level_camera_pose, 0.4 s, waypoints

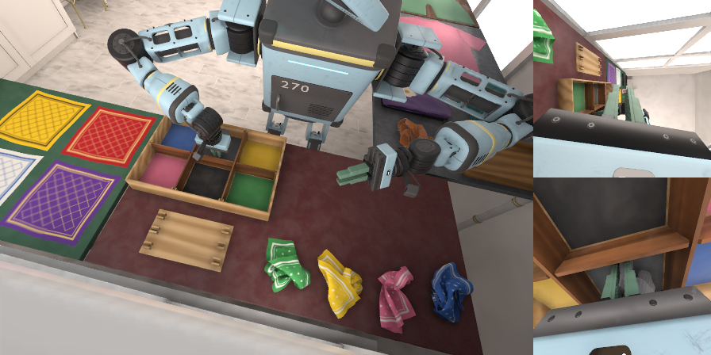R -122 756 546, 4 98 18, -97 0 23, 9. L 234 499 305, -95 18 -24, -25 -93 28, 12. Base. Camera 793, 7 86 51, 100 -9 0
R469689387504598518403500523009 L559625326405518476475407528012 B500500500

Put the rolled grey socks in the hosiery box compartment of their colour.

R470692387503599516403499522006
